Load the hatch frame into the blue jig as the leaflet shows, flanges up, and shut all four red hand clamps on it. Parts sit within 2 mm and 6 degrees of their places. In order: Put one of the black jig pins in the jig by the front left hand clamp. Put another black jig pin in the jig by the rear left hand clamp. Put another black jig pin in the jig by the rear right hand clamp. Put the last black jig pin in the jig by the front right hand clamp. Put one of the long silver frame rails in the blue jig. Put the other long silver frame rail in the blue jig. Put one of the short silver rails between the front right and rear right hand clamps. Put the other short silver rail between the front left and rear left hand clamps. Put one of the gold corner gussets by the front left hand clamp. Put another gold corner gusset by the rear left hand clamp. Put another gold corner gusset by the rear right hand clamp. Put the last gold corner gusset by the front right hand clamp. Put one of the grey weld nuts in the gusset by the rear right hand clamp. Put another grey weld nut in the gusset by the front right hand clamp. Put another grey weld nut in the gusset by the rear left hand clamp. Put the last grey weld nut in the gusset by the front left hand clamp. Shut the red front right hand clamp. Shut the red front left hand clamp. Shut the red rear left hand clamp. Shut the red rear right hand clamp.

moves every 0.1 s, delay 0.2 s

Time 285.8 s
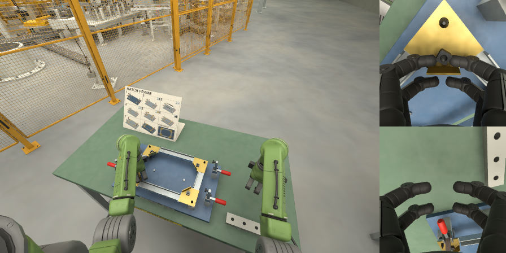C544 R573669331500600500445500417029t518477631i518522630m482523630r482478630e555625259 L437684350499600500458500591016t519516630i518484631m482487630r482513630e448631275

Lt500499500i500499500m500501499r500499500
Lt500501500m500500499r500501500
Lt500502500i500498500m500498500r500502500
Lt500503500i500497500m500497500r500503500
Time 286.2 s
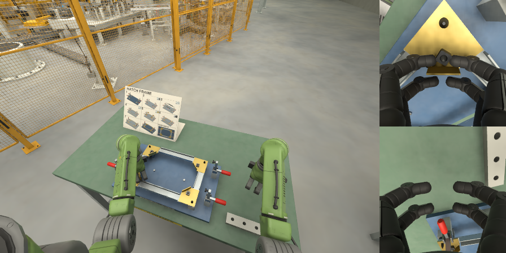C544 R573669331500600500445500417029t518477631i518522630m482523630r482478630e555625259 L437684350499600500458500591017t519516631i518483631m482487630r482513630e448631275

Lt500506501i500494500m500493500r500507500
Lt500507501i500493500m500493500r500507500
Lt500506501i500494500m500494501r500506500
Lt500504500i500498500
